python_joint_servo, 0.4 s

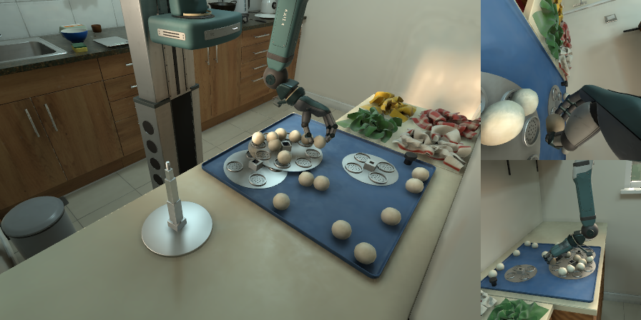R joints 1 64 123 -65 -48, 552 -21 64, 45 -45 -77, 81 58 13, 32, tips 15 20 124, 21 68 125, 4 66 125. Torso joints 827. Base. Camera 701 -770 494, -40 70 -59, 85 52 3
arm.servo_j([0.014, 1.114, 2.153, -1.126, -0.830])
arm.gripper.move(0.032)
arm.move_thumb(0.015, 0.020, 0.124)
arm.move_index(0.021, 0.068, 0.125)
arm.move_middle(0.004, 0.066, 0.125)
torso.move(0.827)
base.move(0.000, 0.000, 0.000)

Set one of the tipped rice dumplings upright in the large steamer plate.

arm.servo_j([0.027, 1.190, 2.141, -1.258, -0.848])
arm.gripper.move(0.018)
arm.move_thumb(0.015, 0.023, 0.124)
arm.move_index(0.021, 0.067, 0.125)
arm.move_middle(0.004, 0.065, 0.125)
